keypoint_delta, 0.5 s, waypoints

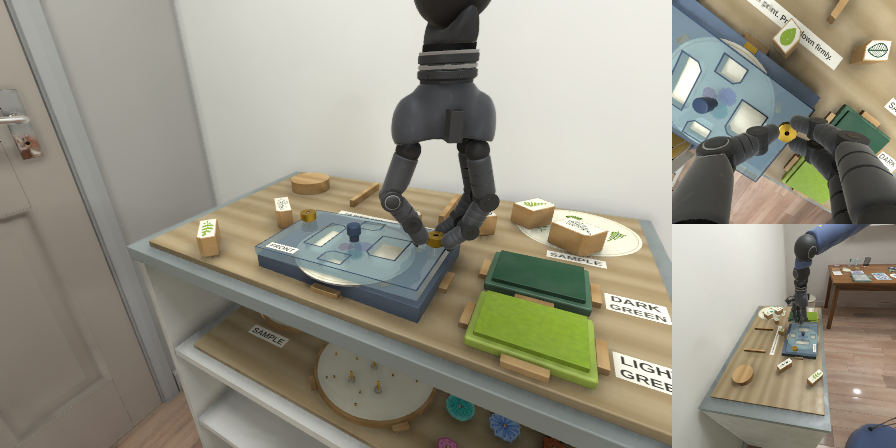R 116 198 387, 0 100 0, 100 0 -1, 12, tips 0 -17 175, 15 17 177, -15 17 176. Camera 276, -2 43 90, 100 5 0

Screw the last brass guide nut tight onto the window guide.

R500506499511500501487500501t500515494i500486495m500489496
